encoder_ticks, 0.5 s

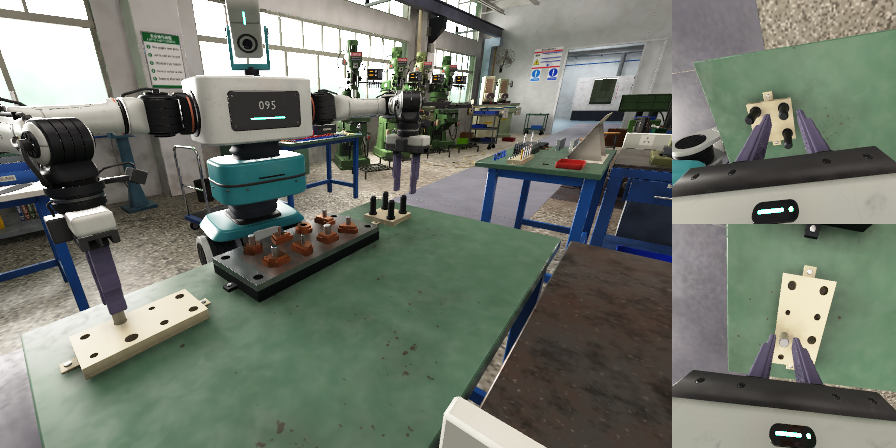R joints 85 83 -89 110 88 -87 -73, 383 -424 884, 0 0 -100, 98 18 0, 30. L joints 97 91 -94 131 -88 93 -40, 307 377 920, 0 0 -100, 98 18 0, 48. Torso joints 341. Base. Camera 966 -387 1184, -75 55 -36, 60 80 -2
3015,2988,1037,3303,3052,1062,1223,30,3157,3087,974,3534,1045,3101,1589,48,341,0,0,2048

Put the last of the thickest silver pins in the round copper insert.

3002,2986,1030,3304,3041,1081,1227,0,3157,3086,974,3534,1045,3101,1589,48,341,0,0,2048
